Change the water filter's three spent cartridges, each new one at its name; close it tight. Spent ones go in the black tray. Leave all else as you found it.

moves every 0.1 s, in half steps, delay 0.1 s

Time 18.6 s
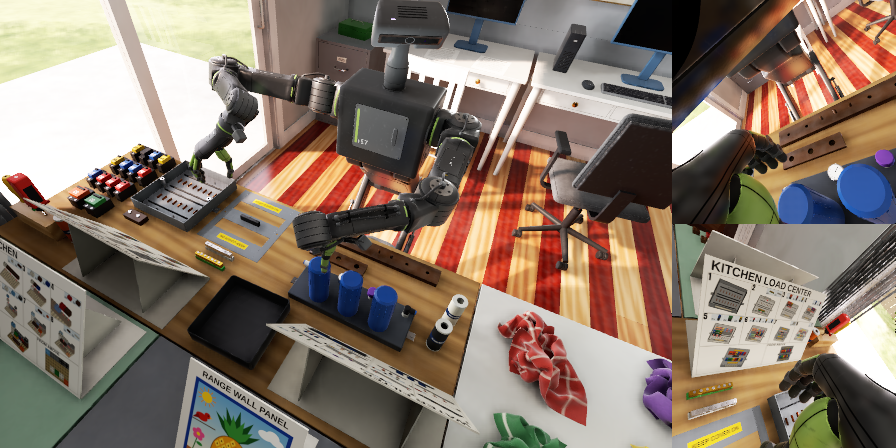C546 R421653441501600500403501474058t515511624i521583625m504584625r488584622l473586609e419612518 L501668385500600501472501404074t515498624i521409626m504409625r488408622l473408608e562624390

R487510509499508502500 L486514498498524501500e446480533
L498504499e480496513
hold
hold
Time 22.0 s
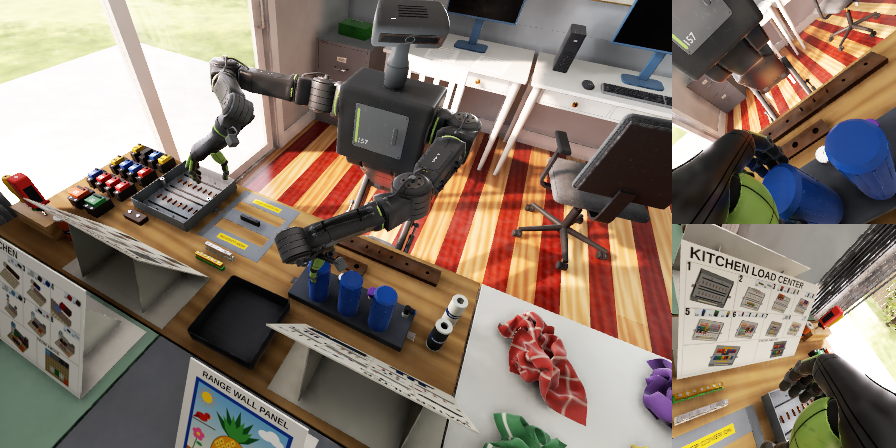C546 R419655442500600500402500479058t515511624i521583625m504584625r488584622l473586609e419613520 L499683386500600500457500410059t515490624i521416625m504417625r488416622l473418609e550626396

Lt500496500i500505500m500505500r500505500l500505500
Lt500501500i500505500m500501500r500505500
Lt500499500i500501500r500505500l500502500
Lt501484498i500507499m500504499
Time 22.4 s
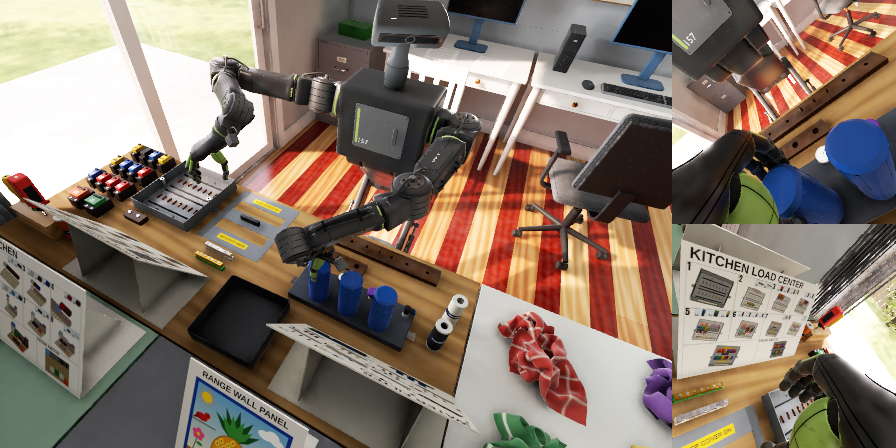C546 R419655442500600500402500479058t515511624i521583625m504584625r488584622l473586609e419613520 L499683386500600500457500410055t515489624i521420626m504418626r488421622l473422609e550626396

Lt502469494i500514498m500508498
Lt503461489i499520496m500511497
L503498503502470501500t503463490m500512497e524500486
L503498505501422502500t503462489i499522496m500514497r500503500l500503500
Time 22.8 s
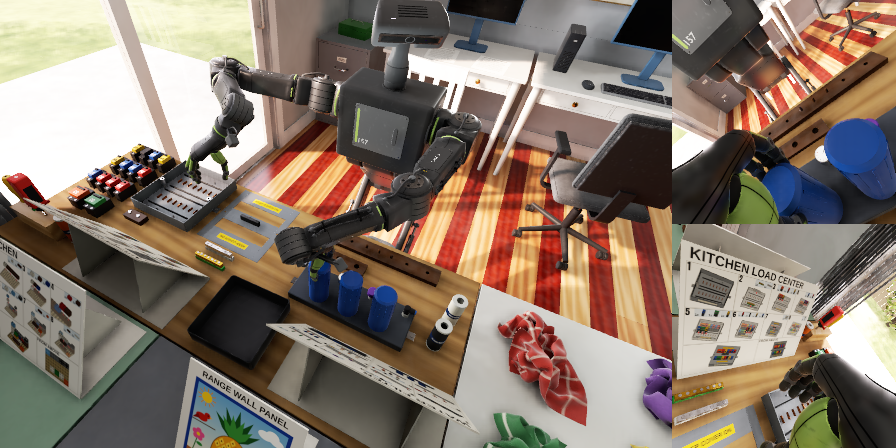C546 R418655442500600500402500479058t515511624i521583625m504584625r488584622l473586609e419613520 L499683385500600500459500409051t515485624i521420625m504419625r488424622l473422609e550626396

L502498507499390502500m500515497r500505499e610500442
L500498506502380501500t508462489
L499498504502378501500t508462489r500505499e626488461
L499498504501380502500
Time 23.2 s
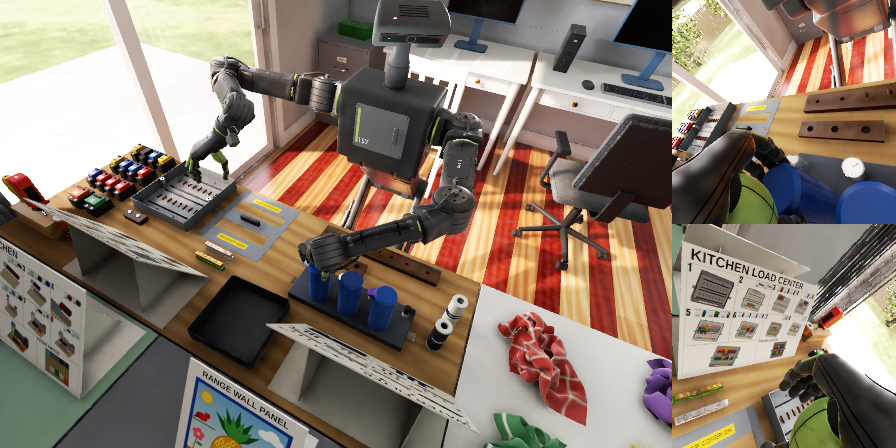C546 R419655442500600500402500479058t515511624i521583625m504584625r488584622l473586609e419613520 L499683386501600500537500407051t515485624i522420625m504419625r487426621l473424609e571626386

L501498504501390502500
L501498502501404502500e566454495
L499498502501414502500t502461488i499523495r501503500
L499498502499428502500e514424508
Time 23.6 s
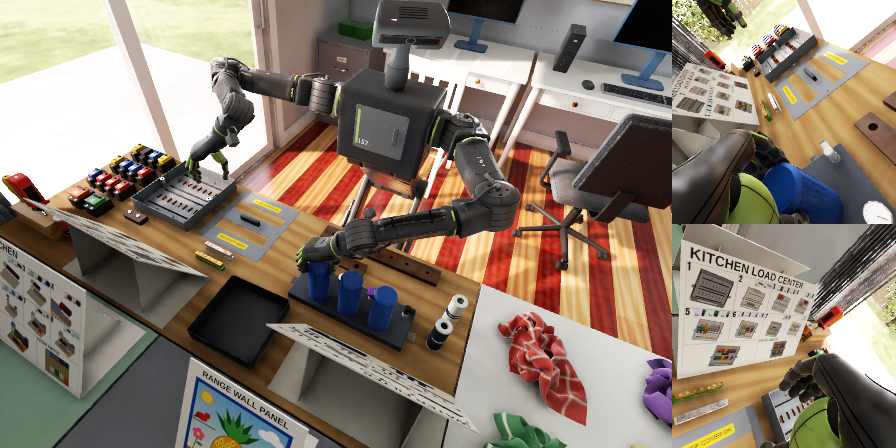C546 R419655442500600500402500479058t515511624i521583625m504584625r488584622l473586609e419614520 L498683387500600500592500460051t517485624i521420625m504419625r487427621l473424609e591619383

L499498502499444502500
L499498502502454501500t501462488r501502499e481430516
L500496500502456501500
L502498501500456500500e475448518
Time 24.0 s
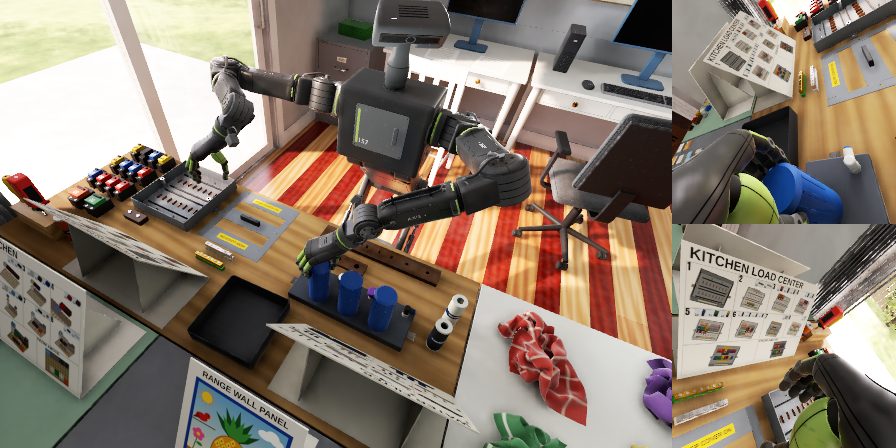C546 R419655442500600500402500479058t515511624i521583625m504584625r488584622l473586609e419614520 L498683387500600501600500501051t517485624i521420625m504419625r487427622l473424609e591603385

L501498502500452500500r500504499e490486506
L501498502500444500500e504526491
L502498501499440502500e507552483
L502498499499438502500
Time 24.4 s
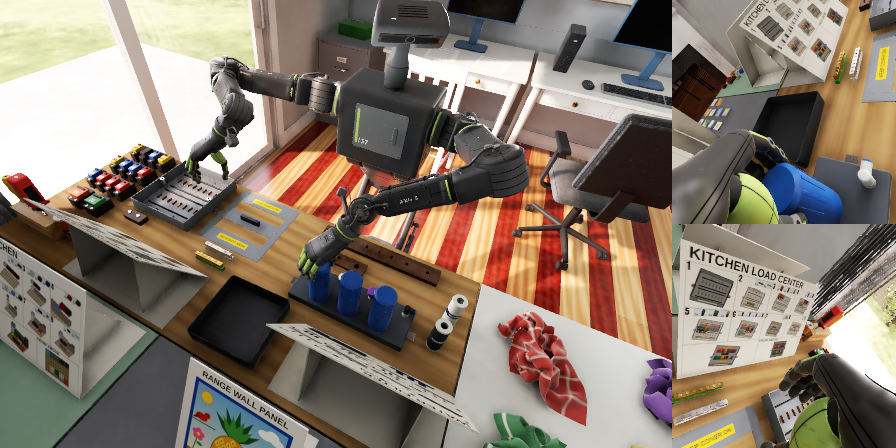C546 R418655442500600500402500479058t515511624i521583625m504584625r488584622l473586609e419614520 L498683387500600500593500538051t515485624i521420625m504419625r487426621l473424609e589599386

L501498498502422501500
L501498498501398498500
L501498498500386500500e409508517
L502498499500382500500
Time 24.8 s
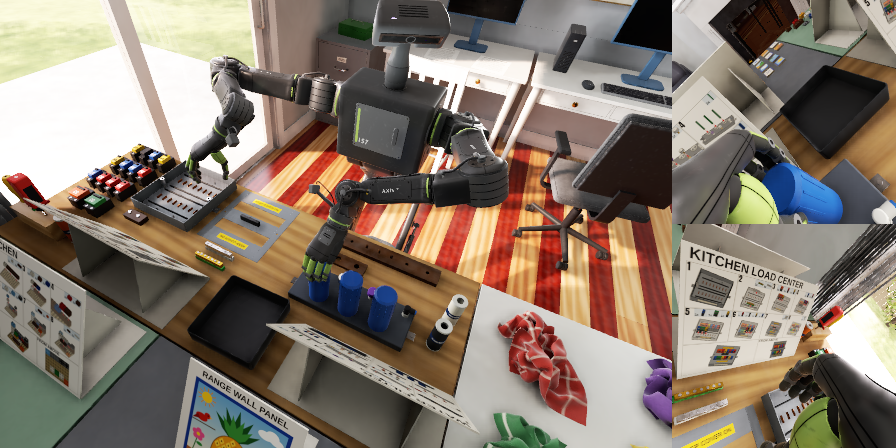C546 R418655442500600500402500479058t515511624i521583625m504584625r488584622l473586609e419613520 L497683387500600501550500586051t516485624i521420625m504419625r487427621l473424609e581605386

L502498499501380498500e403518530
L504498499502380499500t501462489
L504498499501382498500e419534534
R504496501 L504498499501384498500e430554531
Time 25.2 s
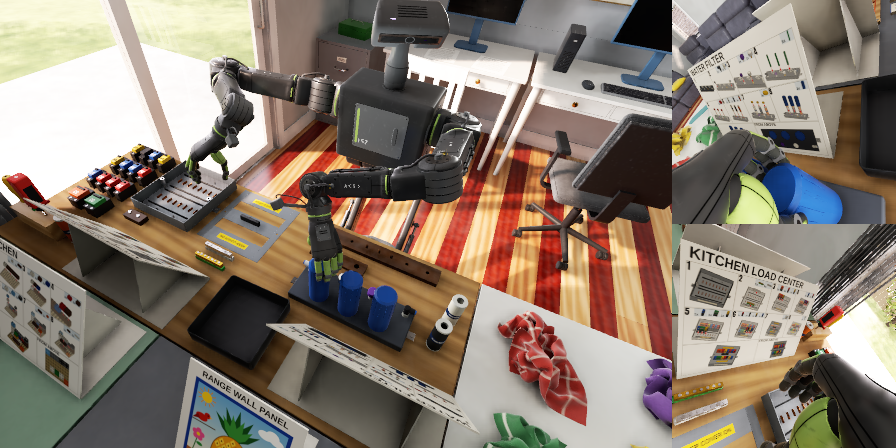C546 R418655442500600500402500479058t515511624i521583625m504584625r488584622l473586609e419614520 L497683386499600501464499593051t516485624i521420625m504419625r487427621l473424609e562609391

L506498500500384500500e446578525
L508498502502384501500e449554530
L508498502502414499500e457518528
L505498503500462500500e480504513
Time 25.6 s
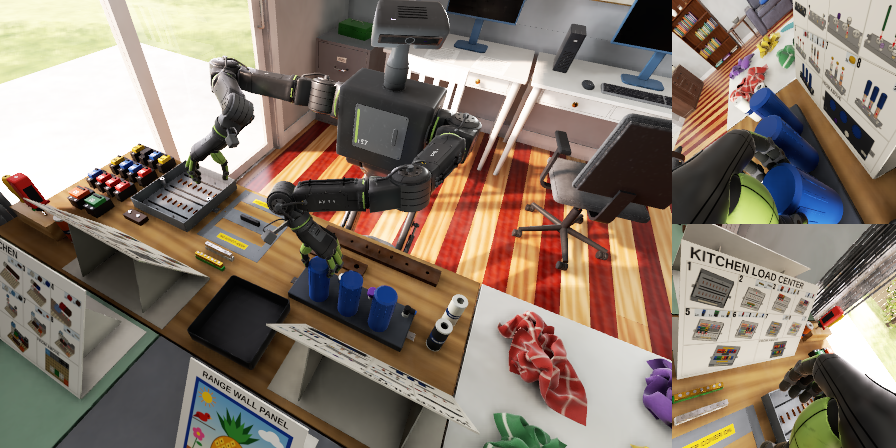C546 R418655442500600500402500479058t515511624i521583625m504584625r488584622l473586609e419614520 L497683385500600500406500533051t516485624i522420625m504419625r487427621l473424609e549621397

hold
hold
Lt500463490i499521496m501513497r501503500
L503498503t499481497i499510499m500506499r501501500
L504498501502504501500t500501500i500499500m500499500r500499500
